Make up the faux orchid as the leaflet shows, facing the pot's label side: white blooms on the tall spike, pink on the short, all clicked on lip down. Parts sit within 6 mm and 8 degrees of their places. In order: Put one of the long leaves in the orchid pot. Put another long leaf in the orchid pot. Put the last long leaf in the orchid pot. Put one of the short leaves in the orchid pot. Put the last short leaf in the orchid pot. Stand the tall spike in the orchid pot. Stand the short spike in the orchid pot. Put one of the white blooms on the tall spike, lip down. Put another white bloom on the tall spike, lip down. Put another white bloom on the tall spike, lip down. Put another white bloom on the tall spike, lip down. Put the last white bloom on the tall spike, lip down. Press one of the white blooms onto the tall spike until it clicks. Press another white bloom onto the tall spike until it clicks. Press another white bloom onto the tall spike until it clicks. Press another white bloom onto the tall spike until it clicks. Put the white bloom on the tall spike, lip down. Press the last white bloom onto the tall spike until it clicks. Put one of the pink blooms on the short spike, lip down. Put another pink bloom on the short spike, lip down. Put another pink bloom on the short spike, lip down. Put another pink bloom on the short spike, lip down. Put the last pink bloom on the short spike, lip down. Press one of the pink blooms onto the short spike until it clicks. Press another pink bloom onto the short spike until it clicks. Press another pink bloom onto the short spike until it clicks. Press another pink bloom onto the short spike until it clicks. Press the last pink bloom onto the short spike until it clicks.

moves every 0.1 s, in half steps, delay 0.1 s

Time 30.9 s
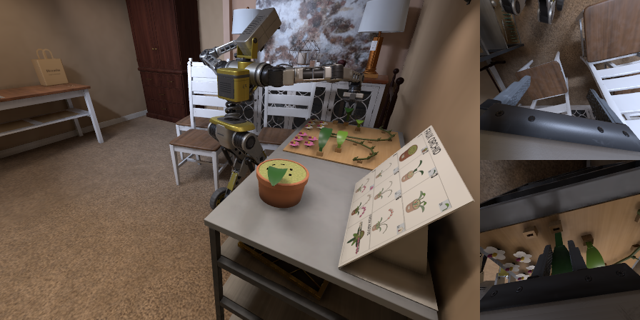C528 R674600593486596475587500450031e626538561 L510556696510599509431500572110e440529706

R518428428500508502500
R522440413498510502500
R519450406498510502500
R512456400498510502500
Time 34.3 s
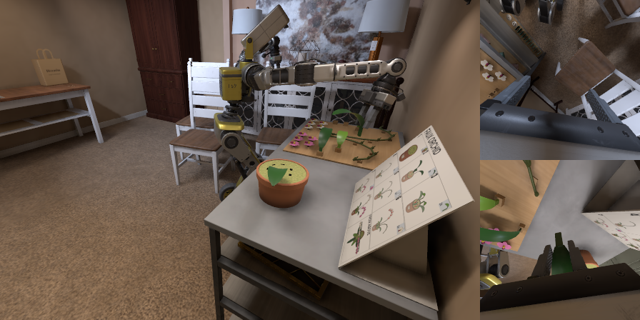C528 R608575447467594492522500402031e555531474 L572556671513599502488500599110e526529722

B500500419
B500500422
B500500426
R500500500 B500500430
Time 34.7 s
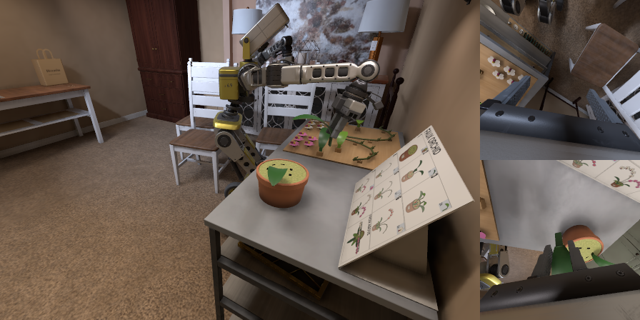C528 R570575426466594500498500400031e526531465 L588556653513599498512500599110e555529713

B500500435
B500500441
R502500500 B500500448
B500500455
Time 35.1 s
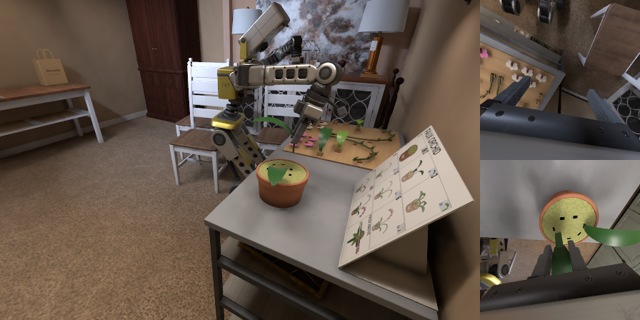C528 R538575417467594507480500402031e503531463 L598556636513599496531500595110e575529702

B500500463
B500500471
R502500500 L500500502 B500500480
B500500488
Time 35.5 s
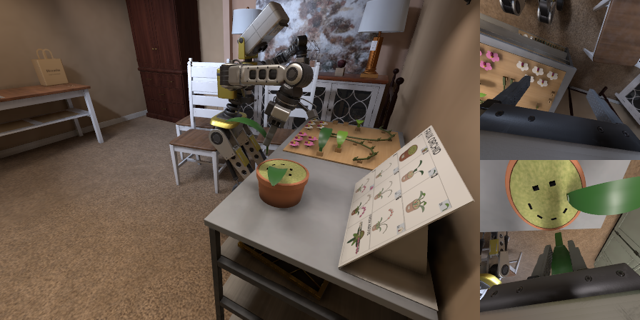C528 R519575414468594510469500405031e491531464 L602556626512599494541500591110e585529695

R504498501
hold
hold
hold
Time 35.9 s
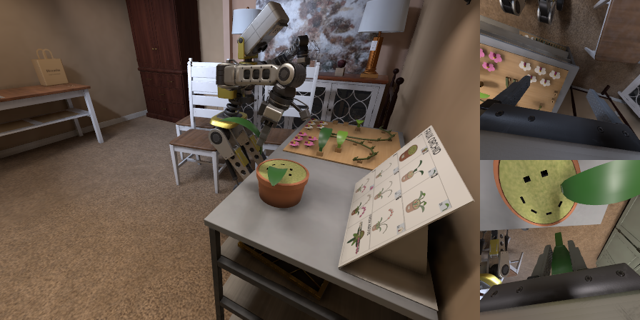C528 R518575414468594510468500405031e491531464 L602556626512599494541500591110e586529695

R512514503500498500500
R524526503498496500500
R528536504498496500500
R526538504500496500500
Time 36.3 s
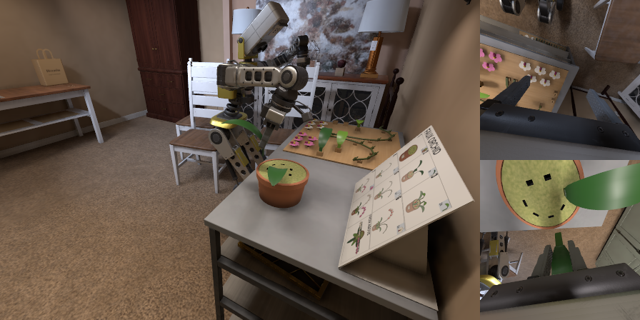C528 R521578415467594509470499405031e492532464 L602556625512599494541500591110e586529695

R518532504
R510522502
R504512501
hold
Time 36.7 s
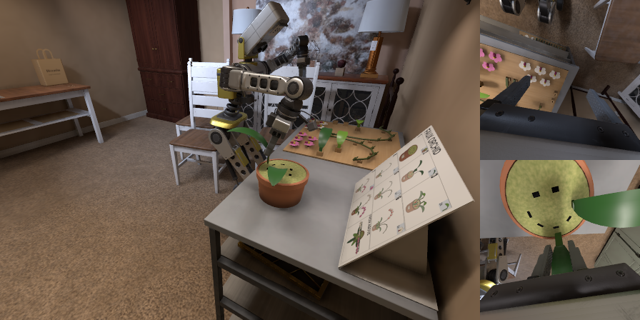C528 R524585415467594509471499404031e494533464 L602556625512599494541500591110e586529695

hold
hold
hold
R500512502
R501524504500500502500
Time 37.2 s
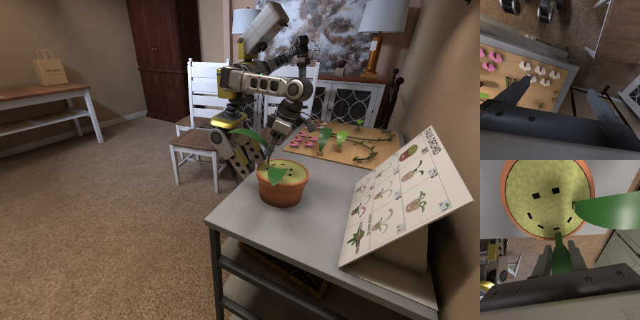C528 R525586415467594509471499404031e494534464 L602556625512599494541500591110e586529695

R499528504
R500522502
R500516502
R500512500
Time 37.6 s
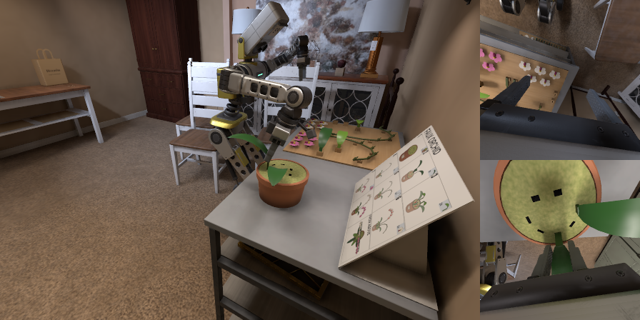C528 R524591416466594509471499404031e494535463 L602556625512599494541500591110e586529695

hold
hold
R500500500
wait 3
R500516500
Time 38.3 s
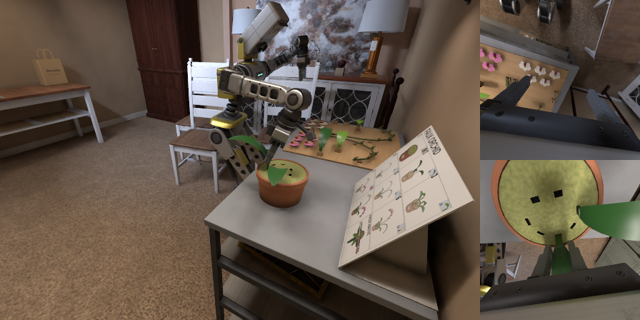C528 R524592416467594509471499404031e493536463 L602556625512599494541500591110e586529695

R500530500
R500532500
R500522500
R500510500
